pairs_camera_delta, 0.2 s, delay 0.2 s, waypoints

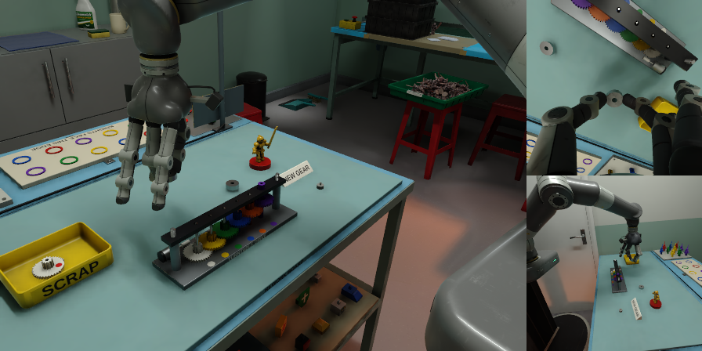R -171 -12 754, -3 87 49, -25 46 -85, 24, tips 0 -24 175, 30 101 174, 0 23 178, -30 105 172. Base. Camera 493, 3 -87 -49

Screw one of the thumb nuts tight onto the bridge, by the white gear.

position x=+10 y=+26 z=-66 rotation rx=+0.9 ry=-36.0 rz=-20.7 grip=-14 thumb thumb_x=+0 thumb_y=+7 thumb_z=-2 index index_x=+0 index_y=-5 index_z=+2 middle middle_x=+0 middle_y=-11 middle_z=-3 ring ring_x=+0 ring_y=-5 ring_z=+3 | base forward=+0 left=+0 turn_left=+0.0
